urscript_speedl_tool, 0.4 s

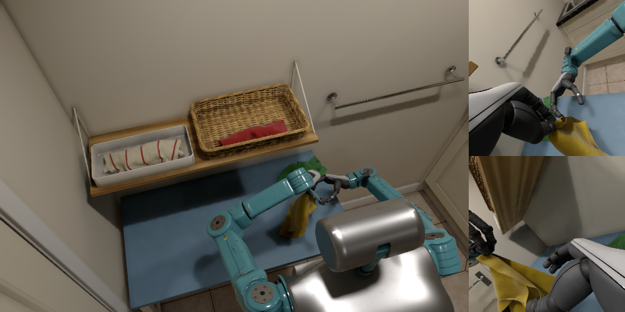R 304 1226 747, -65 7 -75, -76 0 65, 60, tips 15 10 125, 21 84 125, 4 85 125. L 237 1113 690, 1 100 0, -51 0 -86, 0, tips 15 -47 122, 21 -56 125, 3 -51 123. Base. Camera 1386, -3 79 61, 100 3 0

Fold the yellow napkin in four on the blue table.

speedl(in_tool([0.005, 0.024, 0.072, 0.00, 0.00, 0.00]), a=5) # right
rq_move(92) # right
set_thumb([0.000, 0.000, 0.000]) # right
set_index([0.000, 0.000, 0.000]) # right
set_middle([0.000, 0.000, 0.000]) # right
speedl(in_tool([0.000, 0.000, 0.000, 0.00, 0.00, 0.00]), a=5) # left
rq_move(255) # left
set_thumb([0.000, 0.000, 0.000]) # left
set_index([0.000, 0.000, 0.000]) # left
set_middle([0.000, 0.000, 0.000]) # left
set_base([0.000, 0.000, 0.000])
